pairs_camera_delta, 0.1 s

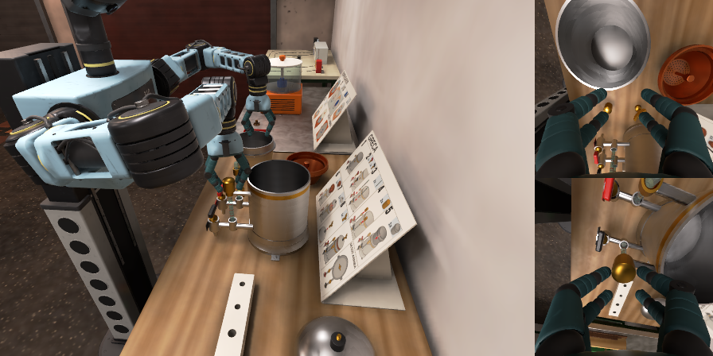R -96 12 735, 4 90 44, 98 -11 15, 33, tips 18 -24 132, 19 24 131, -19 24 131, -19 -24 131. L -29 -170 1053, 2 84 54, 99 4 -10, 44, tips 19 30 131, 19 -30 131, -19 -30 131, -19 30 131. Base. Camera 634, -2 -84 -55

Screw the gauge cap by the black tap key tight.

R: position x=+9 y=-2 z=+4 rotation rx=-0.3 ry=-29.4 rz=-19.0 grip=-1 thumb thumb_x=+0 thumb_y=+0 thumb_z=+0 index index_x=+0 index_y=+0 index_z=+0 middle middle_x=+0 middle_y=+0 middle_z=+0 ring ring_x=+0 ring_y=+0 ring_z=+0 | L: position x=+0 y=+0 z=+0 rotation rx=+0.1 ry=+0.0 rz=+0.0 grip=-1 thumb thumb_x=+0 thumb_y=+0 thumb_z=+0 index index_x=+0 index_y=+0 index_z=+0 middle middle_x=+0 middle_y=+0 middle_z=+0 ring ring_x=+0 ring_y=+0 ring_z=+0 | base forward=+0 left=+0 turn_left=+0.0
